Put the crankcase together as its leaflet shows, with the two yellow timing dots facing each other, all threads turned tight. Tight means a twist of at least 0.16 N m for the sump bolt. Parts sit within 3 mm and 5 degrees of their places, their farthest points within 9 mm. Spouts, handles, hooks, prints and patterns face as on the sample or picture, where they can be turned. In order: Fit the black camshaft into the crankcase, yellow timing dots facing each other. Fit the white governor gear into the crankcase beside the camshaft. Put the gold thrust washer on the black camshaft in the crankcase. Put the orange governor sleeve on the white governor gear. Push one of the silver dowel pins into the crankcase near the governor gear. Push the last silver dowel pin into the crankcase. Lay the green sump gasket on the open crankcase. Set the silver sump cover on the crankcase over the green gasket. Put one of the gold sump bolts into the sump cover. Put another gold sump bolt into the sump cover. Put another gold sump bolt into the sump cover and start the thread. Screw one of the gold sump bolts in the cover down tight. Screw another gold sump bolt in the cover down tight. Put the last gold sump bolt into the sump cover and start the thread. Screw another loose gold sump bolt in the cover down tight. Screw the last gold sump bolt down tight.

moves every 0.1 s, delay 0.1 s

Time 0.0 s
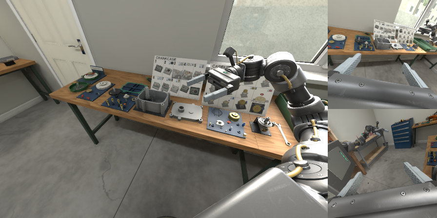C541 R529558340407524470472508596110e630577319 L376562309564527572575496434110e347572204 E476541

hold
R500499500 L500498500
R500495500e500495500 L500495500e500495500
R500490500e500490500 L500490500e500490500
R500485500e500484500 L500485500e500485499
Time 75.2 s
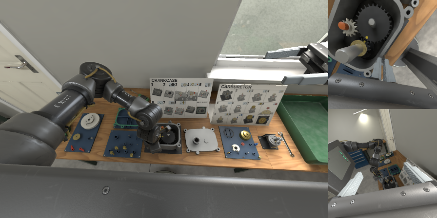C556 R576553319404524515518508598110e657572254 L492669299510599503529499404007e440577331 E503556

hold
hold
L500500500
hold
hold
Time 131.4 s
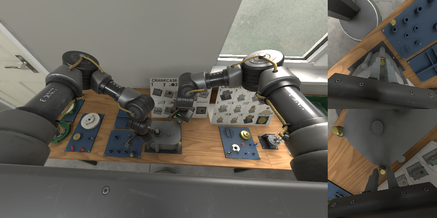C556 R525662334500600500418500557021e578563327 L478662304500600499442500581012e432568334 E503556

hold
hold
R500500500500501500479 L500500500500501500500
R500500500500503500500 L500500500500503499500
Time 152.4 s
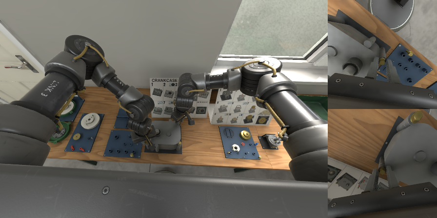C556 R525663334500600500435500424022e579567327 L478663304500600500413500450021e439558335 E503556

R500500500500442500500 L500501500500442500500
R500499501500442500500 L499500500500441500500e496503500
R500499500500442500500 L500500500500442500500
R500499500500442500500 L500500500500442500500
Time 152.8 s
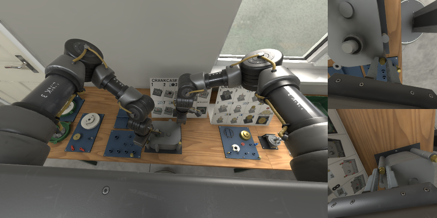C556 R525664334500600500502500400021e577563327 L478663304500600500469500405021e437560335 E503556

R500500500500442500500e492486502 L500500499500442500500
R500500500500442500500 L500500499500442500500
R500500499500442500500 L500500499500442500500e500502500
R500500499500442501500e496494501 L500500500500442500500
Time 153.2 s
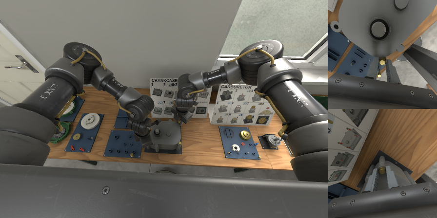C556 R525663334500600500582500443021e573556328 L478663304500600500558499419021e436562335 E503556

R500499500500442501500 L500499500500441500500
R501500500500442500500e501501500 L500500500500442501500
R500500500500442500500 L500500500500442500500
R500500500500442500500e501503500 L500500500500442500500
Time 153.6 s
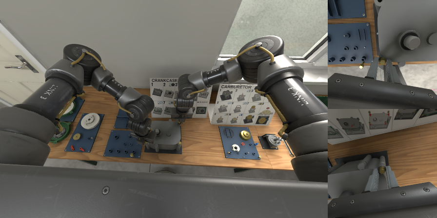C556 R525663334500600500599500513021e572555329 L478663304500600500598500479021e435563335 E503556

R500499500500442500500 L500500500499442500500
R500500500500442500500e500501500 L500500500499442500500
R500500500500441500500 L500500500500441500500
R500500500500442500500e501502500 L500500500500442501500e500502500
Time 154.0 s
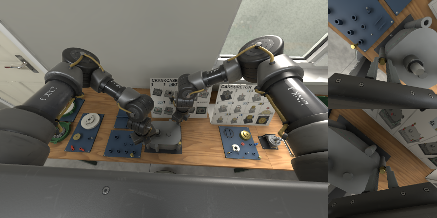C556 R525663334500600500558500582021e572555328 L478663304501600499582500558021e433566334 E503556

R500500500500441500500e501502500 L500500500500441501500
R500500500500442501500e503504500 L500500500500442500500
R500500500500442500500 L501500499500442500500
R500500500500443500500e500500500 L500500500500443500500
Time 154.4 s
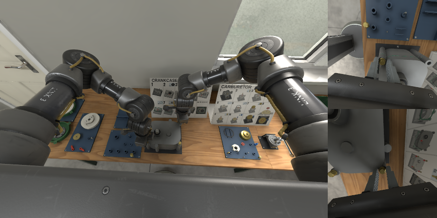C556 R525663334500600500467500594021e572554328 L478663304500600500500500600021e432568334 E503556

R499499500500448500500 L500500500500448500500
R500500499499456500500 L500500500500455500500
R500500499500473500500 L500500499500473500500
hold
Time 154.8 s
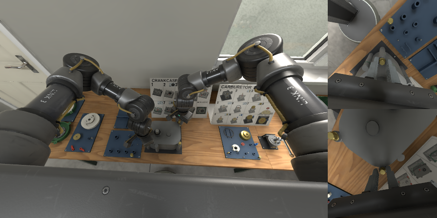C556 R525664334500600500419500558021e571553329 L478663304500600500443500582021e431570334 E503556

hold
hold
R501500500500502500479 L500500500500502500479
R500500500500503500500 L500500500500503500500
R500500500500506500500 L500500500500506500500
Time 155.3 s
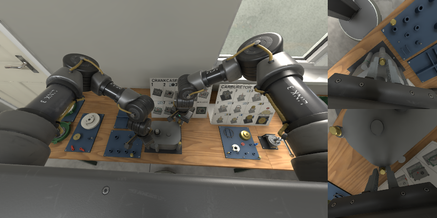C556 R525663334500600500418500558019e571553329 L478663304500600500443500582021e431570334 E503556

R500500500499511500500 L500499500500511500500
R500500500499522500500 L500499500500522500500e502495501
R500500500500534500500 L500499500500534500500
R500500499500545500500 L500499500500545500500
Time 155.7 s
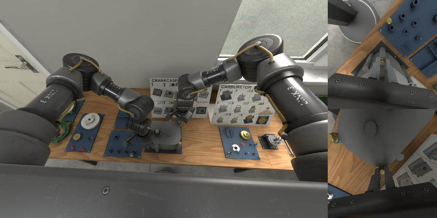C556 R525663334500600499430500571012e572554328 L478663304500600500458500591012e431569334 E503556

R500500499500552500500 L500499500500551500500
R501500499500554500500 L500499500500554500500e504494501
R501500499500555499500 L500499500500555500500
R501500499500555499500 L500499500500556500500
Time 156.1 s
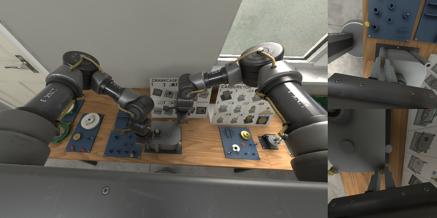C556 R525663334500600500502500600012e576561328 L478663304500600499535500594012e433567334 E503556

R501500499500555500500 L500499500500556500500
R500500499500555500500 L500499499500555500500e504494501
R500500499500555500500 L500499499501555499500
R500499499500555500500 L500499499500555499500
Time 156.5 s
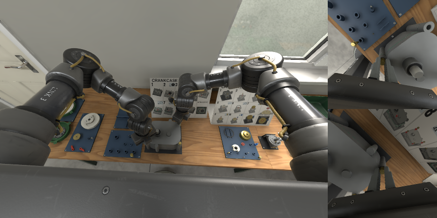C556 R525663334500600500573500568012e578567326 L478663304500600499592500540012e434565334 E503556

R500499499500555500500 L500499499500554500500
R500499499500554500500e501503500 L500499499500554500500e504493501
R500499499500554500500e498497501 L500499499500555500500
R500499499499555500500e500500500 L499499499500556500500
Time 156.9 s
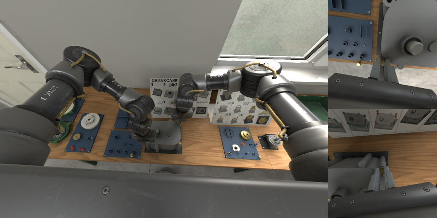C556 R525663334500600500600500506012e580569326 L478663304500600499596500473012e434564334 E503556

R500499499499555500500e500499500 L499499499500555499500
R500499499500555499500 L499499499500555499500
R500499499500553499500e498496501 L499499499500553500500
R500499499500541500500 L499499500501541500500
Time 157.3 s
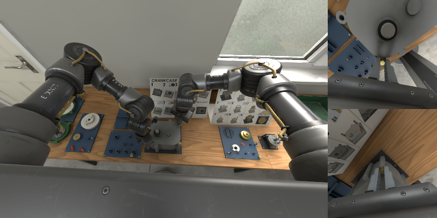C556 R525664334500600500568500427012e579569326 L478663304500600499540499408012e436562335 E503556

R500499499500527500500e499497501 L499499500501527500500
R500499499500520500500 L499499500500520500500
R500499499500519500500 L499499500500518500500
R500499499500518500500 L499499500500518500500
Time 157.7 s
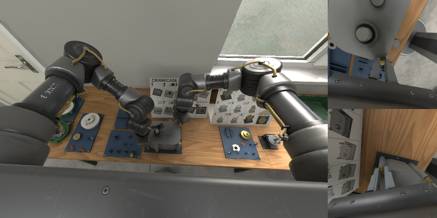C556 R525663334500600500534500406012e579569326 L478663304501600499500499400012e436561335 E503556

R500499499500518500500e500499500 L499499500500518500500
R500499499500518500500e496492502 L499499500500519500500
R500500499500500500500e500500500 L500500499500500500500
hold
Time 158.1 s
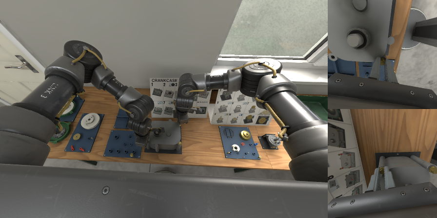C556 R525664334500600500511500401012e579569326 L478663304501600499477499403012e436561335 E503556

hold
hold
hold
R500500499500500500500 L500500499500501500500
R500500499500507500500 L500500500500507500500
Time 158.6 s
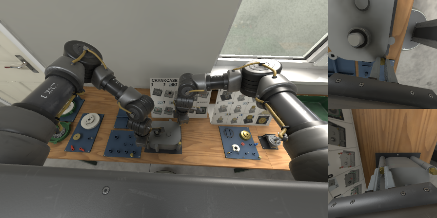C556 R525663334500600500518500402012e580569326 L478663304501600499484500401012e436561335 E503556

R500500500500513500500e500499500 L500500500500513500500
R500500500500511500500 L500500500500511500500
R500500500500506500500
L500500500500502500500
